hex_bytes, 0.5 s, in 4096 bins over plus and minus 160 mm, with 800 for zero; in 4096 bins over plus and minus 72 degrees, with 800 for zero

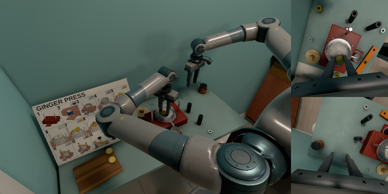R 274 696 866, 0 100 0, -80 0 -60, 50. L 78 729 654, 0 100 0, 82 0 -58, 36. Base. Camera 841, -3 68 73, 100 4 0

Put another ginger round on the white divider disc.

8008008008008008009C07FF8028BF800800800BB1800800800
